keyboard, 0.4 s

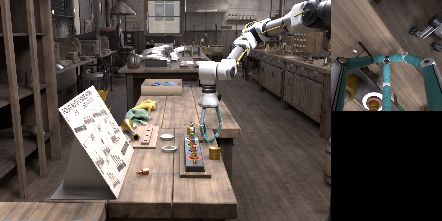R 176 456 1483, 0 100 0, 37 0 -93, 10, tips 0 -11 199, 9 6 200, -10 5 199. Base. Camera 471, 0 22 98, 100 1 0

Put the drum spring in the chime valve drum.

> r16 x10 thumb 0 3 -1 index -3 -2 -2 middle 3 -2 -1
